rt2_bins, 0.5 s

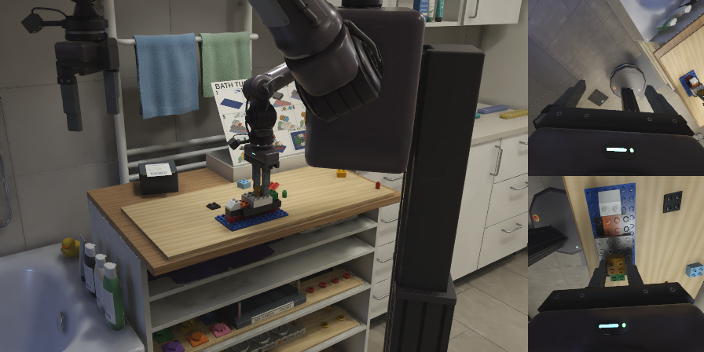R 306 -342 96, 0 0 -100, 72 -69 0, 33. L 470 209 424, 0 0 -100, 0 -100 0, 110. Base. Camera 29 937 618, 19 -92 -35, -98 -21 1

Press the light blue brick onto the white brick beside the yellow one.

0 128 128 135 128 128 128 147 128 128 128 128 128 128 0 128 128 128
